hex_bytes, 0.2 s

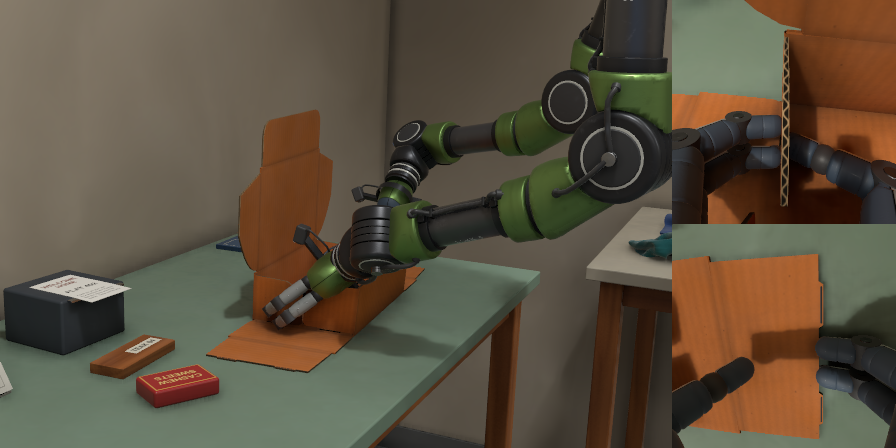R 91 448 1653, -20 97 -14, 33 20 92, 43, tips 0 -30 130, 12 30 130, -12 30 130. L -78 442 1327, -73 65 22, 32 4 95, 0, tips 0 7 127, 12 -9 132, -12 -8 128. Base. Camera 455, 1 22 98, 100 -3 0

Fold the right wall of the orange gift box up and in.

80E7D378F800800800AAB800800800800800800800800800800800800800800800FFF800800800800800800800800800800800800
